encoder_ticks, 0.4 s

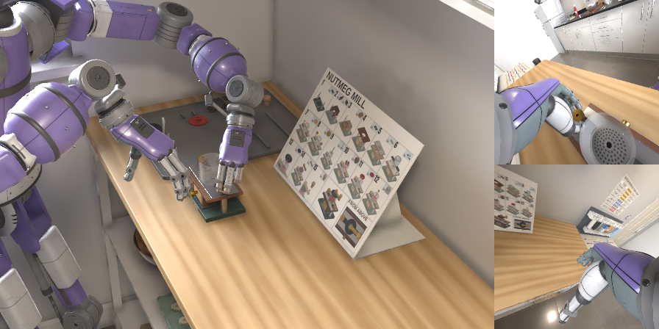R joints 89 50 -61 124 -123 95 -116, 457 -154 316, 0 0 -100, 100 0 0, 96, tips 15 -12 123, 21 106 124, 4 106 125, -13 107 122. L joints 76 55 -82 87 110 -55 -51, 443 192 92, -15 -4 -99, -32 95 1, 21, tips 15 -30 124, 24 -66 125, 6 -66 125, -10 -41 65. Torso joints 517. Base. Camera 1050 -1219 1120, -31 79 -54, 93 36 0
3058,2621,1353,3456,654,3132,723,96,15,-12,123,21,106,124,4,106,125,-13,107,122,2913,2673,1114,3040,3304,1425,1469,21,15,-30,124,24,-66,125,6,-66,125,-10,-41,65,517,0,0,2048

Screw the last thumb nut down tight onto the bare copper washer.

3056,2621,1351,3456,653,3132,723,96,15,-12,123,21,106,124,4,106,125,-13,107,122,2959,2505,1107,2805,3356,1102,1047,5,16,-38,122,23,-60,124,6,-60,124,-10,-41,61,518,0,0,2048
